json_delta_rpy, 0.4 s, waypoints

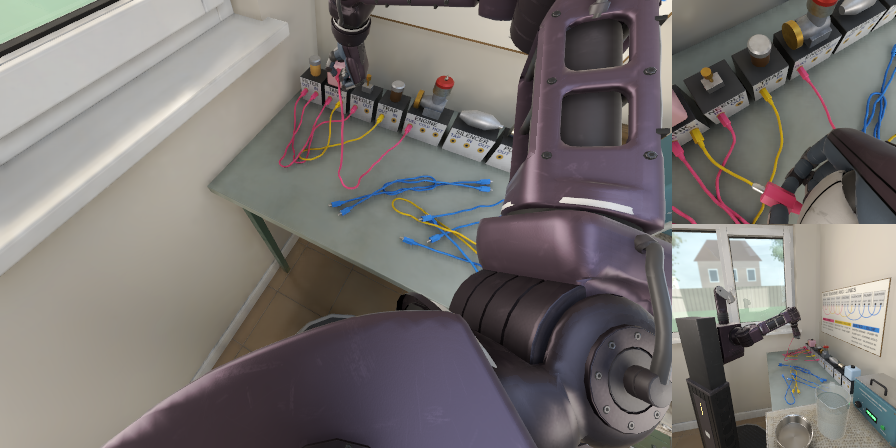R 610 -197 204, 48 46 -74, -29 -72 -63, 1, tips 15 29 90, 15 48 90, 6 38 52, -8 36 47, -19 35 43. Base. Head -19 62. Camera 112 -23 527, 44 -15 -88, -33 -94 0

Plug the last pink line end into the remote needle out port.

{"arm": {"position": {"x": 22.3, "y": -35.3, "z": -58.7}, "rotation": {"roll": 7.0, "pitch": -2.1, "yaw": -15.7}, "grip": 0.00, "thumb": {"thumb_x": 2.5, "thumb_y": 17.0, "thumb_z": -10.5}, "index": {"index_x": 3.5, "index_y": -15.0, "index_z": -9.5}, "middle": {"middle_x": 0.0, "middle_y": 0.0, "middle_z": -0.1}, "ring": {"ring_x": -0.1, "ring_y": 0.1, "ring_z": 0.1}, "little": {"little_x": 0.5, "little_y": -0.8, "little_z": 0.8}}, "base": {"forward": -0.1, "left": 0.1, "turn_left": 0.0}, "head": {"pan": 0.1, "tilt": 0.0}}
